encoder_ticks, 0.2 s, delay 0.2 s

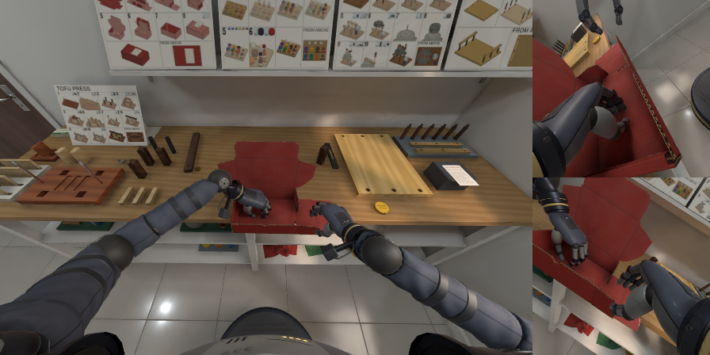R joints -3 54 -33 139 4 -54 60, 408 -160 942, 28 25 -93, 94 14 32, 40, tips 15 19 125, 21 74 125, 4 74 125, -13 75 122, -28 77 109. L joints 40 27 -56 90 73 -65 -45, 484 35 856, 0 -2 -100, -6 100 -2, 18, tips 16 -33 122, 21 -65 124, 4 -67 124, -12 -69 121, -27 -72 110. Torso joints 761. Base. Head 0 48. Camera 126 -1 1471, 67 0 -74, 0 -100 0
2018,2660,1676,3635,2089,1436,2729,40,15,19,125,21,74,125,4,74,125,-13,75,122,-28,77,109,2508,2360,1411,3067,2881,1308,1541,18,16,-33,122,21,-65,124,4,-67,124,-12,-69,121,-27,-72,110,761,0,0,2048,2049,2595

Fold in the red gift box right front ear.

1953,2628,1672,3543,1997,1546,2744,41,15,19,125,21,74,126,4,75,126,-13,75,122,-28,77,109,2502,2359,1404,3051,2875,1311,1530,28,15,-25,124,21,-68,125,4,-68,125,-12,-70,121,-27,-71,110,761,0,0,2048,2051,2595
